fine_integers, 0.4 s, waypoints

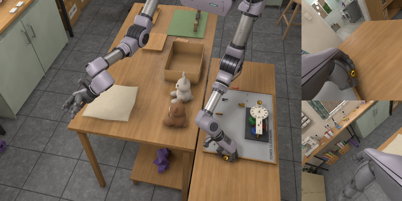R 774 -275 354, 87 -8 -49, -31 -86 -40, 96, tips 15 -12 123, 26 105 124, 5 106 125, -16 106 122, -40 102 103. L 418 346 18, 0 0 -100, 14 -99 0, 31, tips 15 -24 124, 23 -70 125, 5 -70 125, -11 -40 66, -27 -38 60. Base. Camera 1211 526 1305, -53 -41 -74, -56 83 -6
77436,-27545,35407,-24510,7270,-14671,9600,1502,-1207,12306,2592,10543,12444,500,10633,12532,-1610,10618,12174,-3972,10202,10318,41838,34649,1836,31331,2282,18,3106,1500,-2381,12424,2252,-6981,12546,500,-6993,12535,-1128,-3986,6619,-2705,-3770,5992,0,0,0

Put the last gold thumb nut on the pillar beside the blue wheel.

77428,-27553,35404,-24516,7267,-14668,9600,1499,-1202,12307,2592,10539,12445,500,10631,12533,-1610,10615,12175,-3972,10200,10320,41855,34665,1641,31331,2283,15,2974,1504,-2517,12425,2257,-6791,12548,500,-6797,12534,-1132,-4011,6665,-2707,-3769,6018,-6,-1,0
